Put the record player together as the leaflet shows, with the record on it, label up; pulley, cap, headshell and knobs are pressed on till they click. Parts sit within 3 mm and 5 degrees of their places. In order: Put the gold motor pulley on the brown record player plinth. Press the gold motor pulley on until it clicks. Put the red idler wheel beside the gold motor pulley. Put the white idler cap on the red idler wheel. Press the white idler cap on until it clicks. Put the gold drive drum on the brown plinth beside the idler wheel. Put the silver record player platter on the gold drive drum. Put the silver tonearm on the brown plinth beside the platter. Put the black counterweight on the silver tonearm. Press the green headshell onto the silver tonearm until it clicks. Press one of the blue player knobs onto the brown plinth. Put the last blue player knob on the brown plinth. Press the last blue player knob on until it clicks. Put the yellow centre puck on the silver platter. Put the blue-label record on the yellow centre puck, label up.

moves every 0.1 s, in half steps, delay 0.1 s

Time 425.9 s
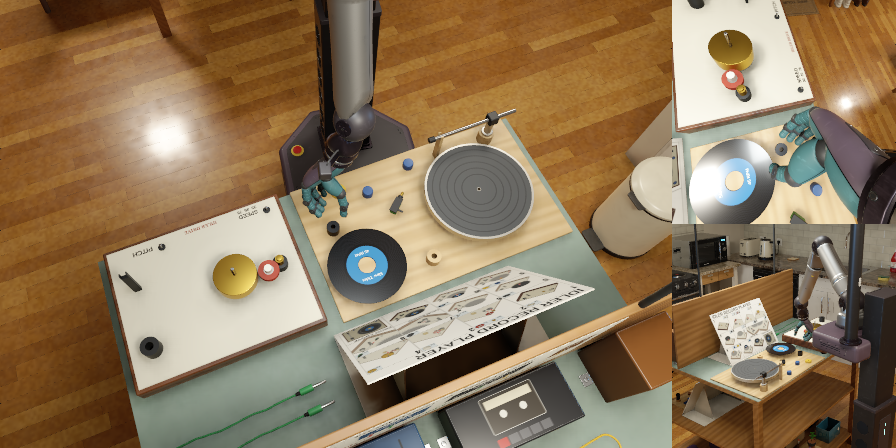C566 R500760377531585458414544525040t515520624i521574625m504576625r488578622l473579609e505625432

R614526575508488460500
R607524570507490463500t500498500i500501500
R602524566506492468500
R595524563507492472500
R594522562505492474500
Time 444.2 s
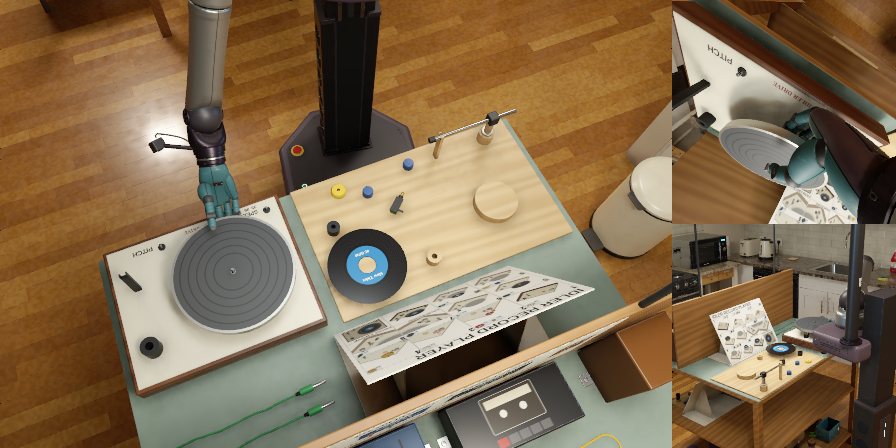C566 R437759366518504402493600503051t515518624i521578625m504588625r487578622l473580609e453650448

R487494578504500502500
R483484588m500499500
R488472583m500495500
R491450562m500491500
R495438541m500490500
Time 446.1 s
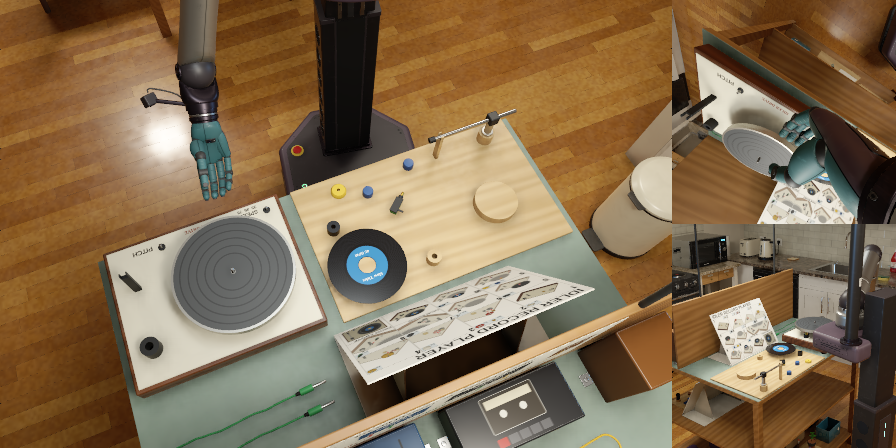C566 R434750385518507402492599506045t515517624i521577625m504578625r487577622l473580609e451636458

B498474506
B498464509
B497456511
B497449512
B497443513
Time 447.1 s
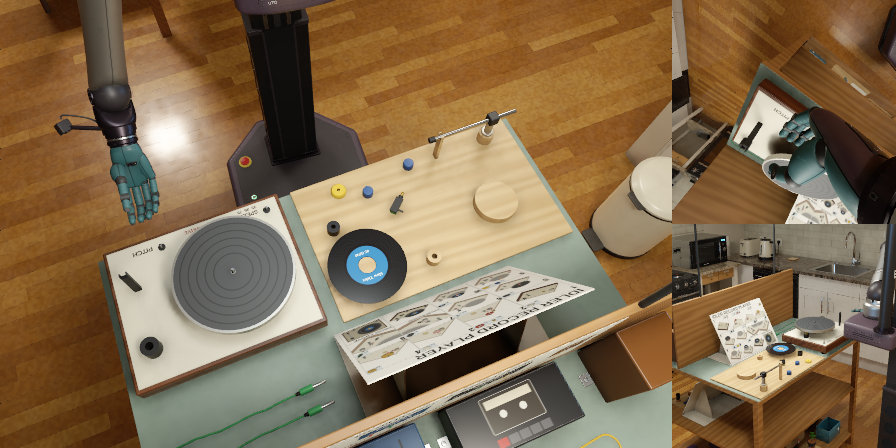C566 R394750370526507404491599505045t515517624i521577625m504578625r487577622l473580609e409636446

B497447513
B497454511
B498461509
B498470507
B499481505
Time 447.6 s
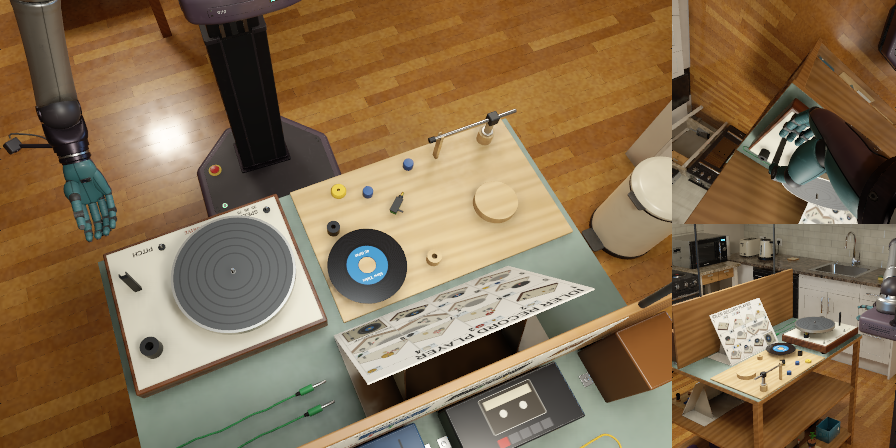C566 R375750361530507405491600505045t515517624i521577625m504578625r487577622l473580609e385636437

B499492502
hold
hold
hold
hold
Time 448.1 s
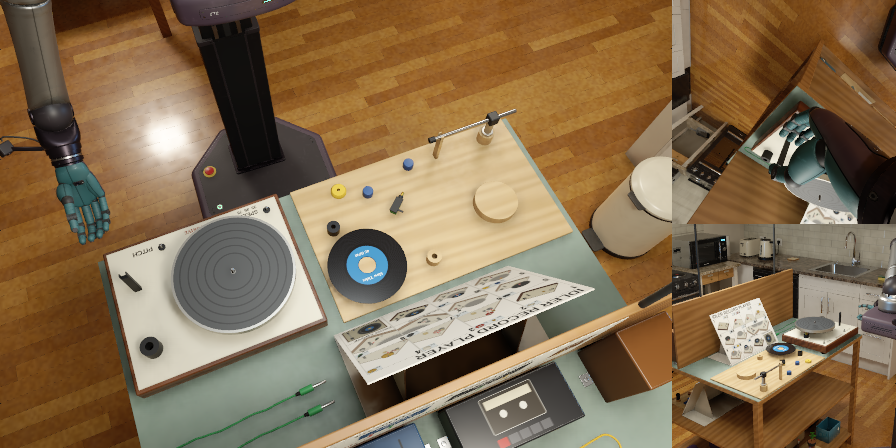C566 R373749360531507405491599504045t515517624i521577625m504578625r487577622l473580609e380636435

hold
hold
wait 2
Rt499497501i499503501m500497499
Rt499490502i498511502m500485491r500492498l500496500
Rt499480501i496519501m501470473r501473482l503477494
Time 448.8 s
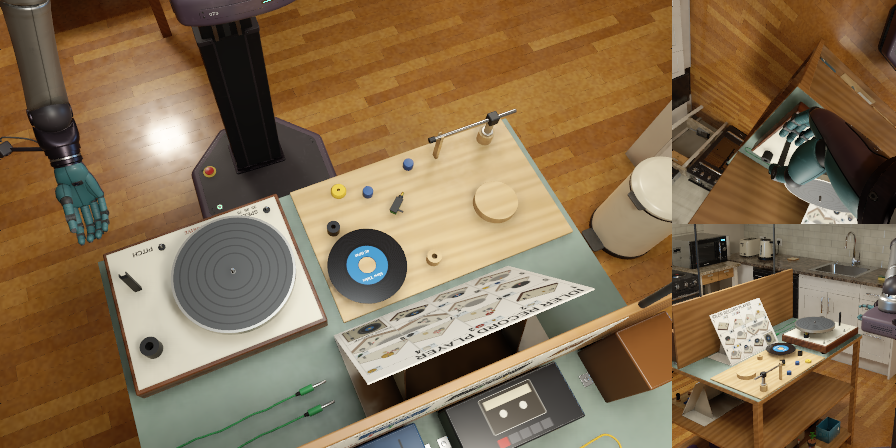C566 R372750360531507405491599505046t515517624i521578626m504577625r487577622l473580609e380636435

Rt500476498i495523497m502471462r502466462l506462476
Rt501481497m502485463r502475452l505467457
Ri498508497m501495481r501491466l502484462
Rm500498493r501499484l500498477
Ri500503499m500500496
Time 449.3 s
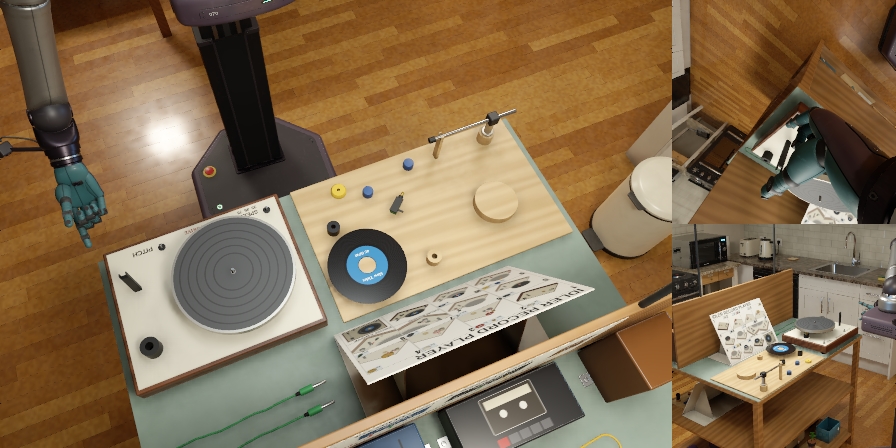C566 R372750360531507405491599505070t515489623i515603625m506544578r490540571l479538569e380636435

Rt500503501i500497501r500500498l501501496
R518498506500486493500t500515502i500488501
R540498508502468485500t500516501
R557498512504452476500i500490499
R567500513504444472500t500508499i500491499
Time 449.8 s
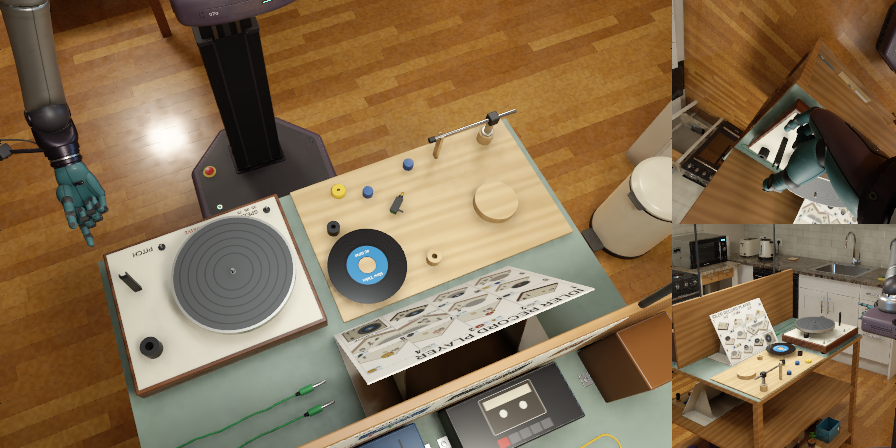C566 R375749361538506408494600504052t515500625i515592626m506544575r490540566l479539560e380637435

R570502515506442471500t500513500i500489500
R576500517506440471500t500514500i500487500
R589500523506440471500t500503500i500497500
R604502528506440471500t500511498i501488498m500500498r500500498l500500499
R618502535503442475500t500502500i500497500m500500499r501500500l500500501
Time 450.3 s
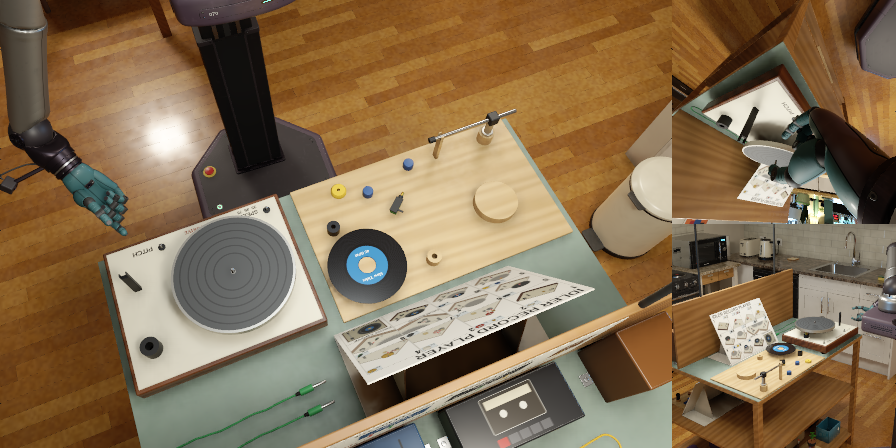C566 R392749364572497431513599510029t515516624i515577625m506544575r490540566l479539560e381644430

R625500538500444481500t500503500m500500501r500500501l500500501
R616498536494448499500t500507499i500493499m500499500r500501500l500500499
R603496533486450516500t500501500i500501500m500500501r499500500l500500499e557472467
R592494531478450530500
R589494530476450534500t500496501l500500501
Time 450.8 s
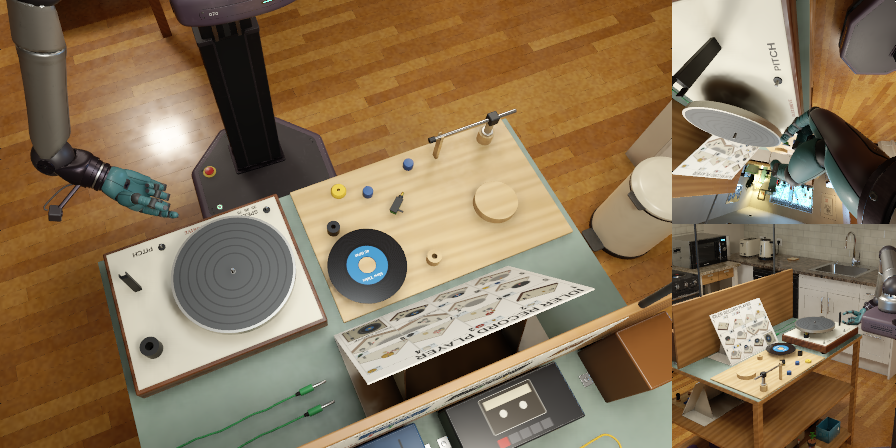C566 R417749372593491465516598515018t515524623i516569625m506543574r490541566l478539559e388647422

R593492529475450536500
R600492532475452536500
R606492536474452537500
R610494538475452536500l501500500
R614492540475450536500
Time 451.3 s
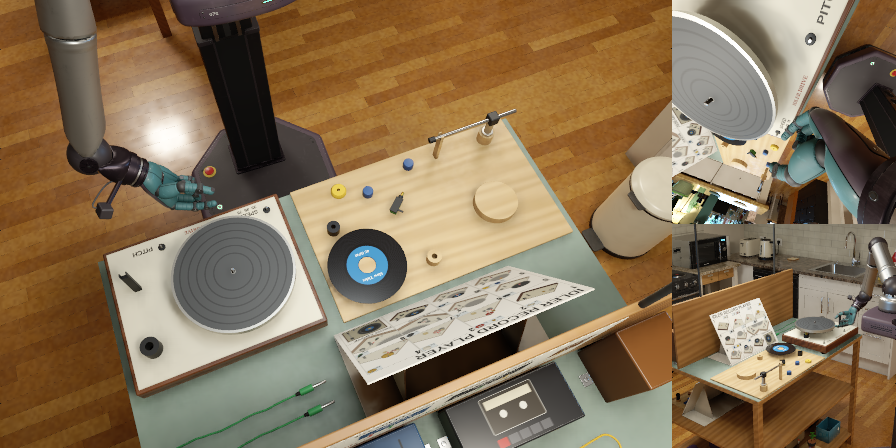C566 R438749380599513501487599497024t515520624i516574625m506544575r490540566l478539560e404635418

R618492543475450536500
R623492544475452536500
R624492546475452536500
R624494546475452536500
R624494546474452535500
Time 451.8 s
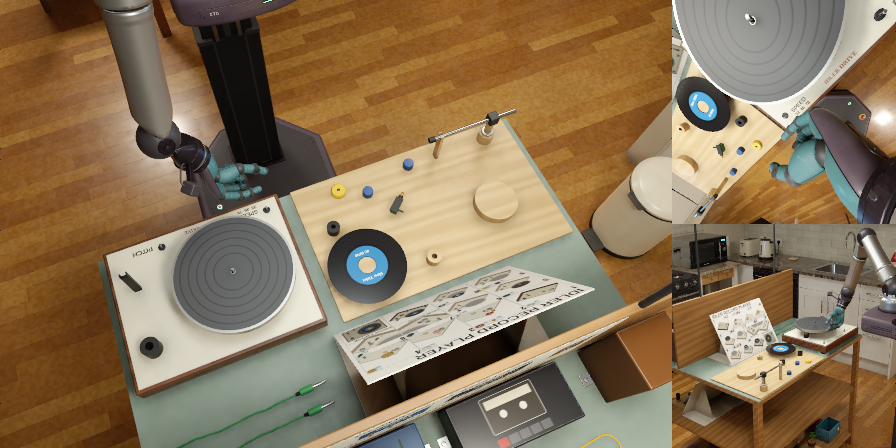C566 R463749390586541530467590471024t515519624i516574625m506544575r490540566l479539560e426622419

R622494545474452535500
R620494546474452535500
R619496544475452536500
R619496544475452536500
R616498544475452536500
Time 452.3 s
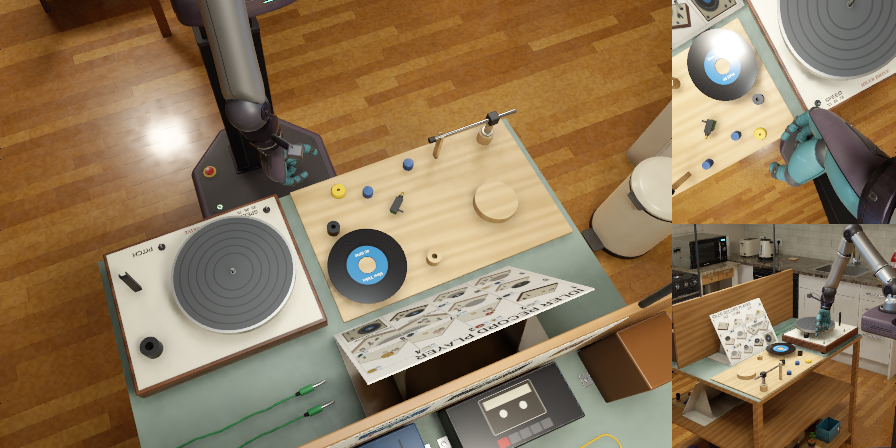C566 R488749399557568546461572443024t515519624i516574625m506544575r490540566l479539560e457613427

R613498543474452535500
R612498544475456527500
R613500546475460517500
R612502548476466507500
R612504548477470498500
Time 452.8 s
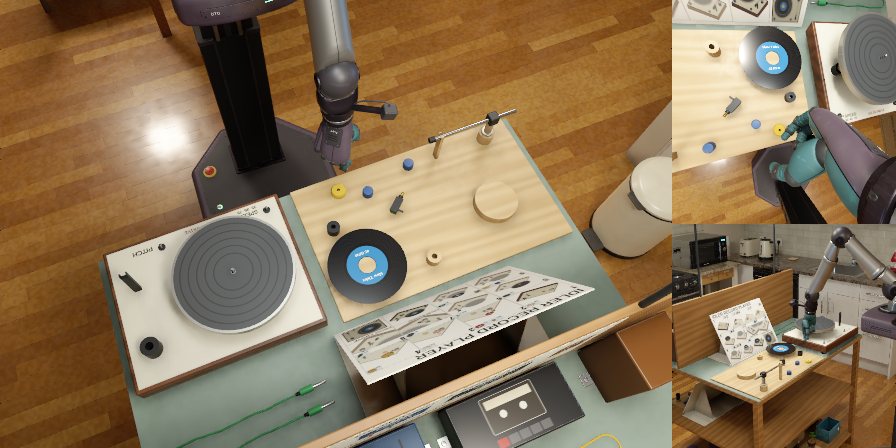C566 R511750408524586546470551419024t515519624i516574625m506544575r490540566l479539560e490614449

R613504550479474492500
R615506549478474490500
R615508549478472490500
R615508549477472489500
R614508547475470487500
